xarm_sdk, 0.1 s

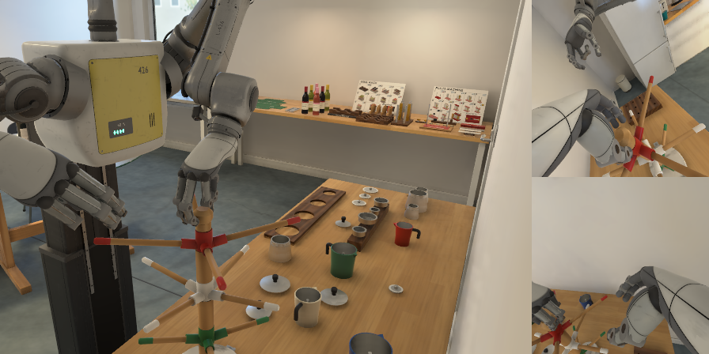R 462 -403 492, 5 64 -77, 100 -8 -1, 58, tips 13 14 134, 26 88 136, 7 88 135, -11 43 71. L 455 -172 394, -1 0 -100, -7 100 0, 43, tips 14 -20 134, 26 -80 135, 7 -79 135, -11 -44 68. Base. Camera 905 -744 727, -45 83 -34, 87 48 2
right.set_servo_cartesian([461.7, -403.2, 492.3, -179.5, -39.9, 84.8])
right.set_gripper_position(475)
right.move_thumb(12.5, 13.6, 134.1)
right.move_index(25.5, 87.9, 135.9)
right.move_middle(6.9, 87.6, 135.1)
right.move_ring(-11.2, 43.5, 71.1)
left.set_servo_cartesian([454.9, -172.4, 394.4, -179.9, -0.6, -176.1])
left.set_gripper_position(351)
left.move_thumb(13.6, -20.5, 134.3)
left.move_index(25.7, -79.7, 135.2)
left.move_middle(6.6, -79.2, 134.7)
left.move_ring(-11.0, -44.0, 68.3)
base.move(0.0, 0.0, 0.0)

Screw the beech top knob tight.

right.set_servo_cartesian([462.9, -402.6, 492.3, -179.5, -39.8, 84.8])
right.set_gripper_position(479)
right.move_thumb(12.4, 13.8, 134.1)
right.move_index(25.5, 88.1, 135.9)
right.move_middle(6.9, 87.7, 135.0)
right.move_ring(-11.1, 43.3, 70.5)
left.set_servo_cartesian([457.4, -171.2, 394.4, -180.0, -0.1, -173.9])
left.set_gripper_position(339)
left.move_thumb(14.0, -21.5, 133.6)
left.move_index(25.7, -79.2, 135.2)
left.move_middle(6.6, -78.7, 134.6)
left.move_ring(-11.0, -44.5, 68.0)
